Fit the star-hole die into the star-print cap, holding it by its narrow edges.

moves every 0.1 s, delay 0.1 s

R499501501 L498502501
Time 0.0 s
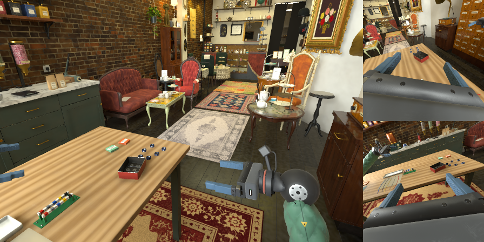C522 R524592372414517548549503587110e588689281 L374584380573516566559533426110e319625229

R496502503500500499500
R492503507501500497500
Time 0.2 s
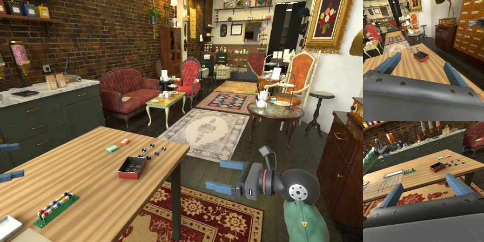C522 R525592372414517548549503587110e588689281 L374584380573516566559533426110e319625229

R487504512501500495500
R482505517502501494460
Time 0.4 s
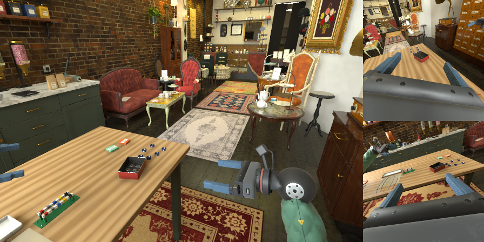C522 R522593375415519548549500587110e588688284 L374584380573516566559533426110e319625229

R479506521501501493460
R475507524500501491460e500490530
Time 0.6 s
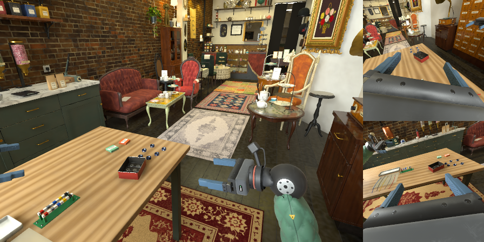C522 R518594379416523549550497587084e588687289 L374584380573516566559533426110e319625229

R473509526499501489460e499487535
R470510529499500487460e499484540
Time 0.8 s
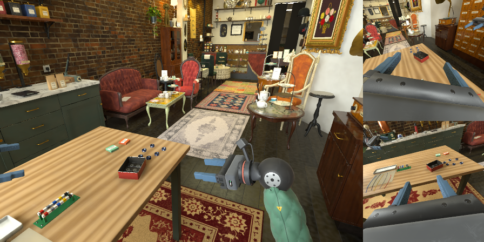C522 R514595383418528549550494586055e588686293 L374584380573516566559533426110e319625229

R467511531498500486479e498481544
R465512534496500485500e495478547
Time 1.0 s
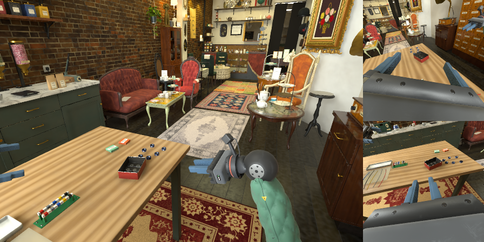C522 R508597389420536549549490587024e587683301 L374584380573516566559533426110e319625229

R463514536495500484500e492475549
R463514536495500484500e490473548
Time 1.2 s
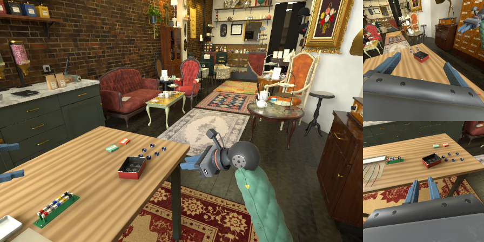C522 R500599396425546548548488587024e585678311 L374584380573516566559533426110e319625229

R464515534494499484500e487473546
R464516534493498483500e483471546
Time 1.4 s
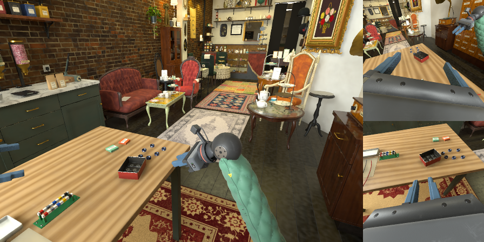C522 R493602403431556546546486588024e583673320 L375584380573516566559533426110e319625228

R464517534493498483500e481470544
R463516534493498484500e492461546
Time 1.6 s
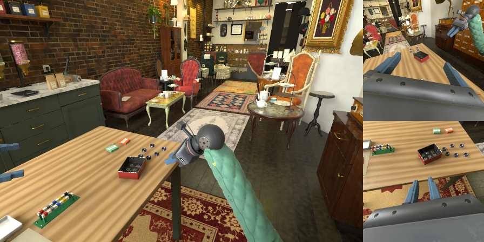C522 R484606412439568541542484589024e577664335 L375584379573516566559533426110e319624228

R464517534492497484500e496456546
R466517534492497484500e497451546
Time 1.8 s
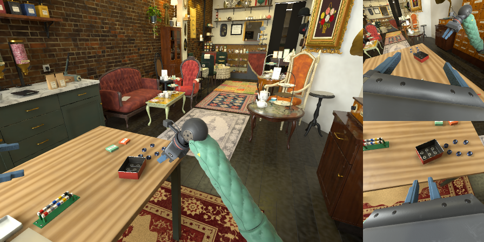C522 R476610419447577535539485591024e575654345 L375584379573516566559533426110e319624228

R466518533492496484500e490453542
R465518534493496484500e487449541
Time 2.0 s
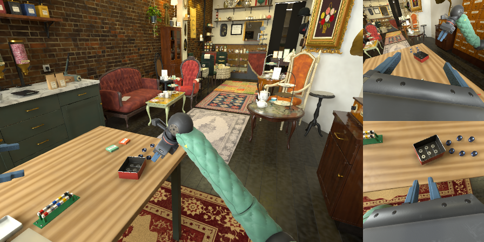C522 R469613426456585530535486593024e573645354 L375584379573516566559533426110e319624228

R463519534492495485500e479451537
R465518533492495485500e471454532
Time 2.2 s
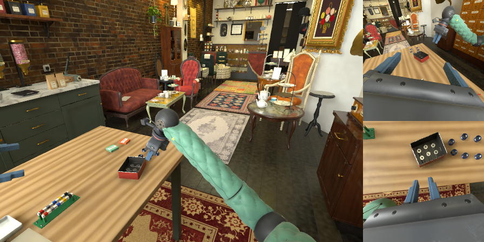C522 R464616431463590525531486594024e571639358 L375584379573516566559533426110e319625228

R465519532492495485500e468452529
R464519532493494486500e461453525
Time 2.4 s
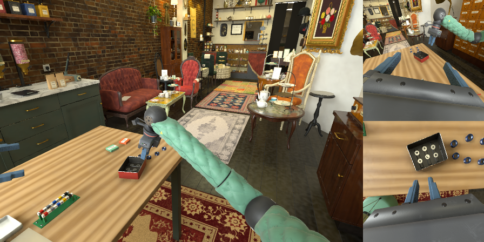C522 R457620438473595518526489596024e565629365 L375584379573516566559533426110e320624228

R468517530493494487500e455461518
R471516526493494488500
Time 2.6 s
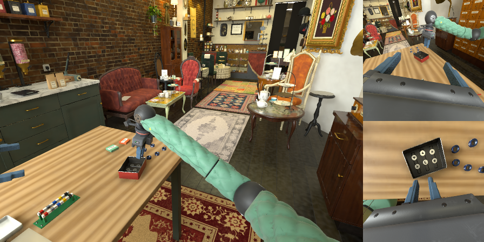C522 R450624445482598512521492597024e557619370 L375585379573516566559533426110e320624228

R476513521495495490500
R479511517496496493500
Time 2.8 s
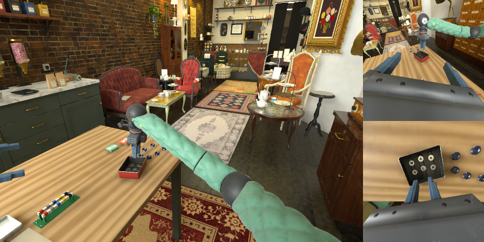C523 R445627450490599506517496598024e547612372 L375585379573516566559533426110e320624227

R484508513497497495500
R488506509498497496500
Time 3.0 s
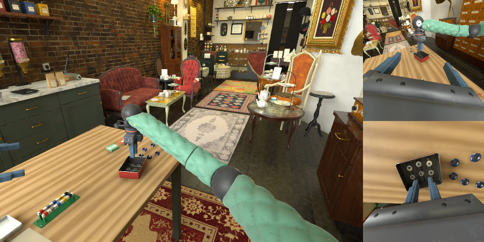C523 R441630454496600502514499599024e536605373 L376585379573516566559533426110e321624227

R491505506498498496500
R494503504499499497500
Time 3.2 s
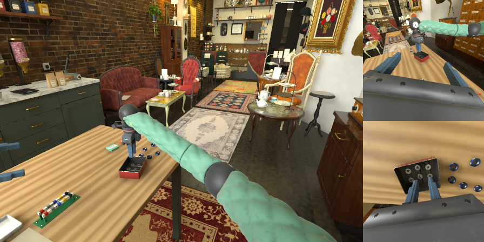C523 R440631455498600501512499599024e534603373 L376584378573516566559533426110e321624227

R495502502
hold
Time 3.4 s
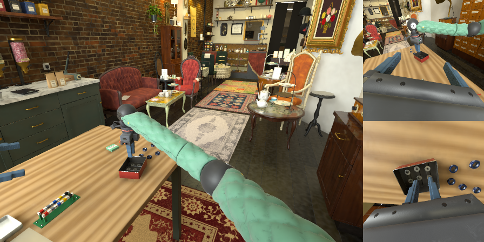C523 R439631457500600500512500599024e530601373 L376584378573517566559533426110e321624227

hold
hold
hold
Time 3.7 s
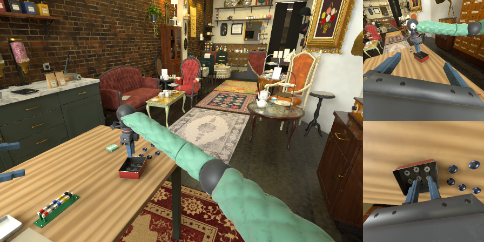C523 R438631457500600500512500599024e529600373 L376584379573516566559533426110e321624227

hold
R498500498
hold
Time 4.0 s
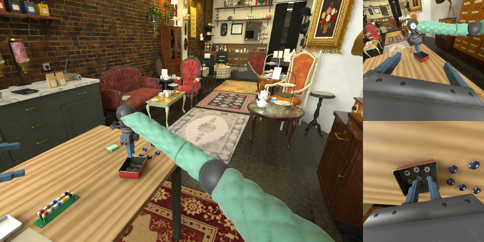C523 R438631457500600500512500599024e529600373 L376584379573516566559533426110e321624227

hold
hold
R499506501
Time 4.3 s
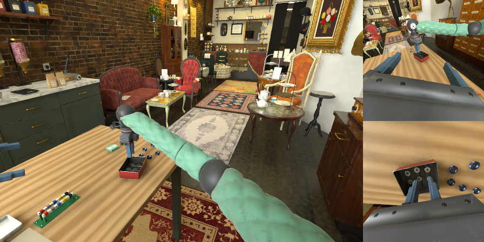C523 R438631457500600500512500599024e529600373 L376584379573516566559533426110e321624227

R498511503
R498516503
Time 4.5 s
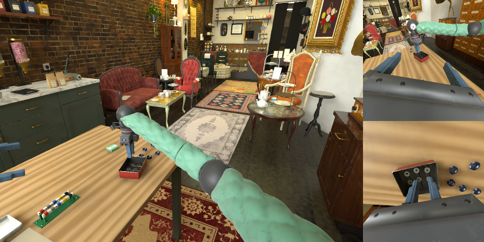C523 R438633457500600500512500599024e529600373 L376584379573516566559533426110e321624227

R498518503
R498519503
